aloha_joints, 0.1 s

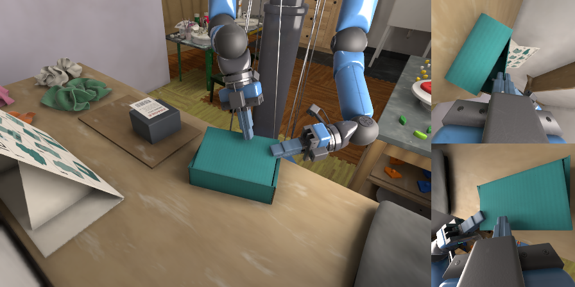R joints -21 12 96 12 -84 23, 555 9 904, 28 33 -90, 2 -94 -34, 0. L joints 10 7 69 84 -70 3, 567 84 876, 46 -87 -19, 33 -3 94, 4. Torso joints 731. Base. Camera 1056 85 1286, -73 -24 -64, -32 95 1
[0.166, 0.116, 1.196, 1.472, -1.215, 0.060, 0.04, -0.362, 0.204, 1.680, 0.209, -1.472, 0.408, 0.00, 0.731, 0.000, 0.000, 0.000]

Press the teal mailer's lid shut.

[0.168, 0.119, 1.188, 1.473, -1.217, 0.056, 0.23, -0.363, 0.204, 1.679, 0.207, -1.471, 0.409, 0.00, 0.731, 0.000, 0.000, 0.000]
